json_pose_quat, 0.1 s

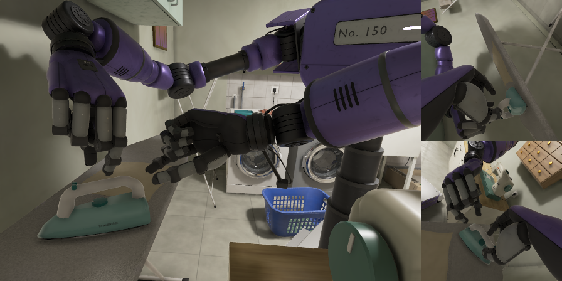R 883 -327 927, 17 4 -98, -4 100 3, 26, tips 26 45 217, 37 119 219, 3 76 130, -17 71 116, -37 69 104. L 767 -262 892, 90 -27 -34, 29 96 0, 28, tips 27 -43 217, 35 -120 219, 3 -76 130, -18 -70 116, -37 -69 104. Camera 1043 200 1132, -67 -68 -29, -72 69 4
{"right": {"position": [0.883, -0.327, 0.927], "rotation": [0.085, -0.016, 0.996, 0.019], "gripper": 0.026, "thumb": [0.026, 0.045, 0.217], "index": [0.037, 0.119, 0.219], "middle": [0.003, 0.076, 0.130], "ring": [-0.017, 0.071, 0.116], "little": [-0.037, 0.069, 0.104]}, "left": {"position": [0.767, -0.262, 0.892], "rotation": [0.570, 0.118, 0.809, -0.083], "gripper": 0.028, "thumb": [0.027, -0.043, 0.217], "index": [0.035, -0.120, 0.219], "middle": [0.003, -0.076, 0.130], "ring": [-0.018, -0.070, 0.116], "little": [-0.037, -0.069, 0.104]}}

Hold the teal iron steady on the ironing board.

{"right": {"position": [0.884, -0.326, 0.927], "rotation": [0.084, -0.021, 0.996, 0.019], "thumb": [0.026, 0.044, 0.218], "index": [0.035, 0.118, 0.219], "middle": [0.002, 0.076, 0.130], "ring": [-0.018, 0.070, 0.116]}, "left": {"position": [0.767, -0.263, 0.892], "gripper": 0.026, "thumb": [0.027, -0.047, 0.217], "index": [0.034, -0.120, 0.219], "middle": [0.003, -0.077, 0.130], "ring": [-0.017, -0.070, 0.115]}}
